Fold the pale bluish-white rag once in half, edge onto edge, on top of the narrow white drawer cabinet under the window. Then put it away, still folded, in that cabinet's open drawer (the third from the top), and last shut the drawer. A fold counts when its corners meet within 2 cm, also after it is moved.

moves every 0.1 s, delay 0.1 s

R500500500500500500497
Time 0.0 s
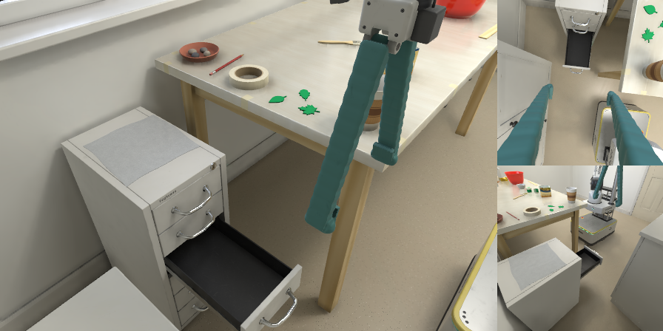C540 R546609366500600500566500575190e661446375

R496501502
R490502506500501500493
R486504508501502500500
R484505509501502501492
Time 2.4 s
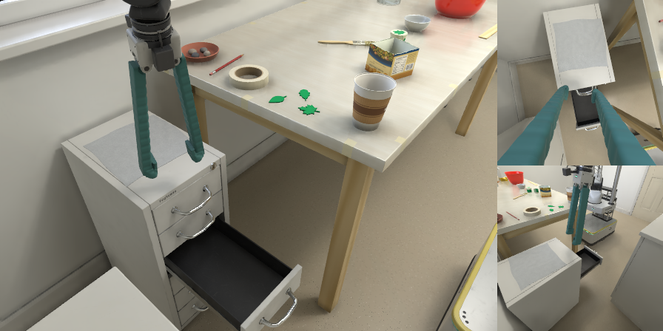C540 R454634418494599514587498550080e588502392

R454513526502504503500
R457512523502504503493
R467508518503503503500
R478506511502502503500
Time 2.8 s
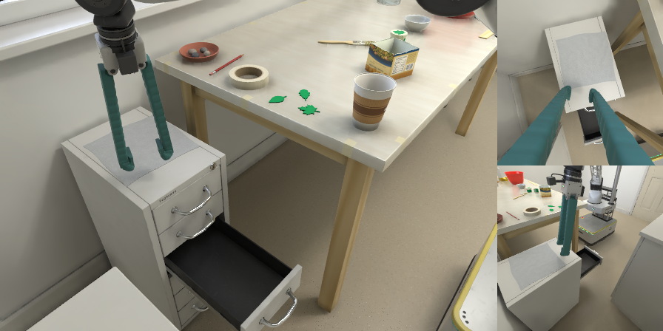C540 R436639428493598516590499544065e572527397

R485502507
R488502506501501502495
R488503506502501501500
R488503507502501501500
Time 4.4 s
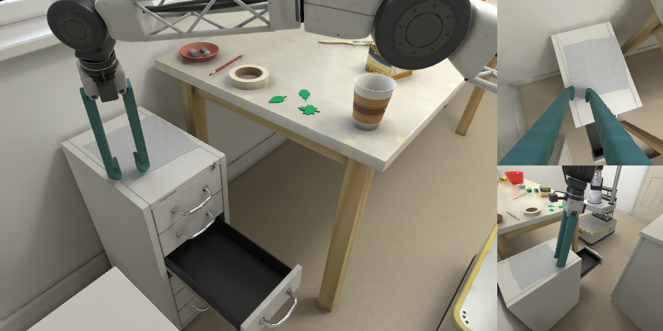C540 R424650429489597523590500543034e563545394

R499513500
R500506501
hold
hold
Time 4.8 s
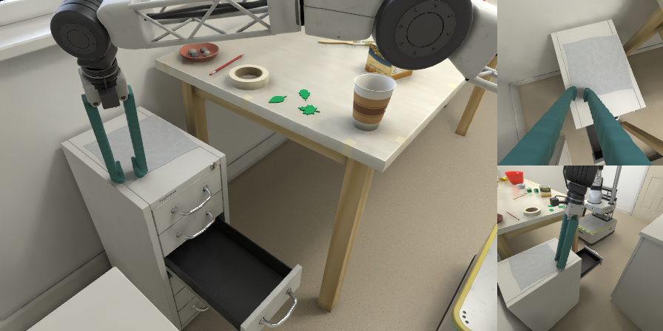C540 R423652429489597523590500543025e563545394

hold
R501504501
R501503501501500500490
R500502501501500500490
R500502500500500500490
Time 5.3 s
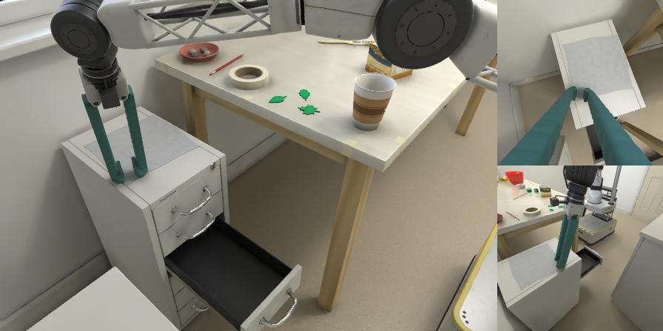C540 R423652429489597523590500543025e563545394

hold
hold
R501502501500500500490
R501502501500500500492
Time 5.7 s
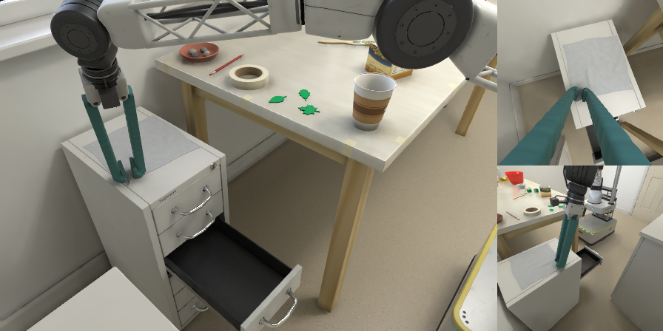C540 R423652429489597523590500543015e563545394

R500502501500500500493
R500502500500500500493
hold
R500502500501500500495
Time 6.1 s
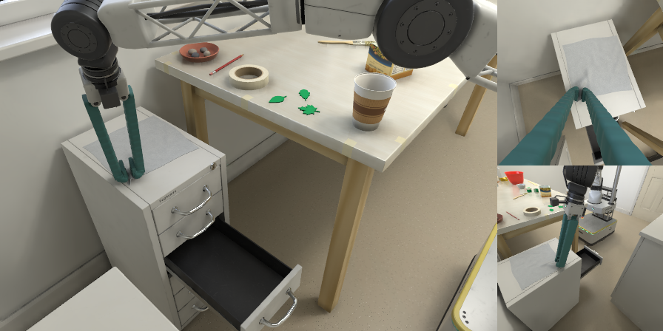C540 R424652429489597523590500543005e563545394

R500502501
hold
hold
hold
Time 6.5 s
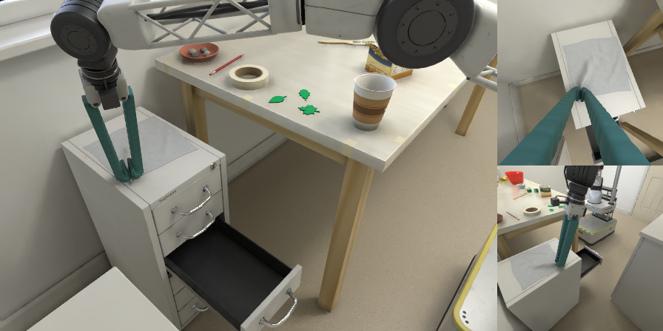C540 R423652429489597524590500544002e563544394

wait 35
R501500501499500500500
R502491502498497499500
R504479504497493499500
R508471506496490498500
R513469510496489497500
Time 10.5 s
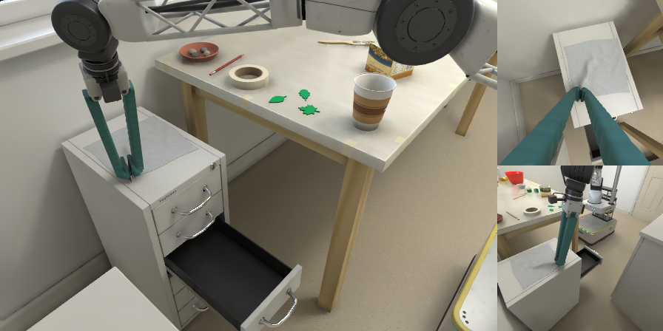C540 R424649430489597521588500548002e564543396

R516474513496489497500
R520476516496490497500
R522481518496490497500
R524487518496490497500
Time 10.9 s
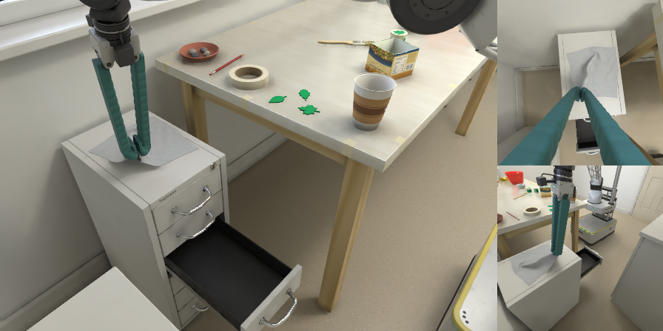C540 R431637435489598514579500561002e569533402

R523490519497491497500
R520494515497492497500
R512498509
hold
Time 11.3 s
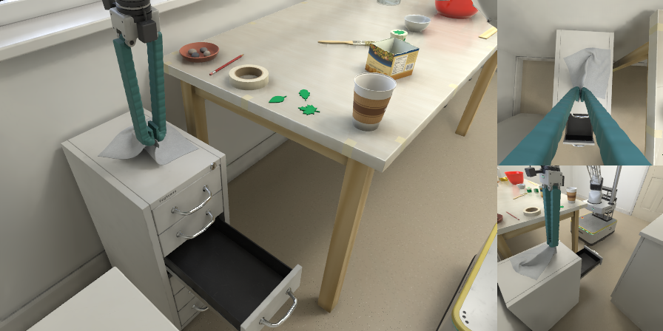C540 R440633442491599508570500571002e575524410

R500500499500500499500
R500501500
hold
hold
